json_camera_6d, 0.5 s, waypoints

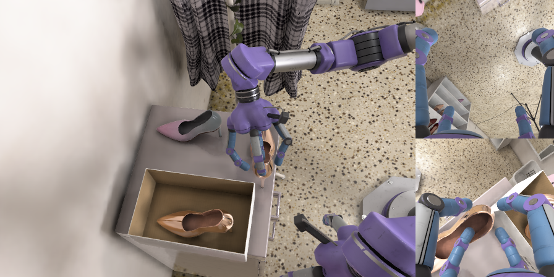R 145 64 981, 23 90 36, -97 16 20, 65, tips 0 -43 179, 42 0 179, 0 42 179, -42 0 179. L 253 263 688, 12 45 88, -7 -89 46, 195, tips 0 110 179, 110 0 179, 0 -110 179, -110 0 179. Camera 1949, -12 -45 -89
{"right": {"position": [0.145, 0.064, 0.981], "rotation": [-0.117, 0.394, -0.912, -0.967, 0.164, 0.195], "gripper": 0.065, "thumb": [0.000, -0.043, 0.179], "index": [0.042, 0.000, 0.179], "middle": [0.000, 0.042, 0.179], "ring": [-0.042, 0.000, 0.179]}, "left": {"position": [0.253, 0.263, 0.688], "rotation": [-0.991, 0.115, 0.072, -0.069, -0.885, 0.460], "gripper": 0.195, "thumb": [0.000, 0.110, 0.179], "index": [0.110, 0.000, 0.179], "middle": [0.000, -0.110, 0.179], "ring": [-0.110, 0.000, 0.179]}}

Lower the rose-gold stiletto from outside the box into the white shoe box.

{"right": {"position": [0.148, 0.077, 0.986], "rotation": [-0.130, 0.391, -0.911, -0.966, 0.159, 0.206], "gripper": 0.063, "thumb": [0.000, -0.040, 0.179], "index": [0.041, 0.000, 0.179], "middle": [0.000, 0.040, 0.179], "ring": [-0.040, 0.000, 0.179]}, "left": {"position": [0.253, 0.263, 0.688], "rotation": [-0.991, 0.114, 0.072, -0.069, -0.885, 0.460], "gripper": 0.195, "thumb": [0.000, 0.110, 0.179], "index": [0.110, 0.000, 0.179], "middle": [0.000, -0.110, 0.179], "ring": [-0.110, 0.000, 0.179]}}
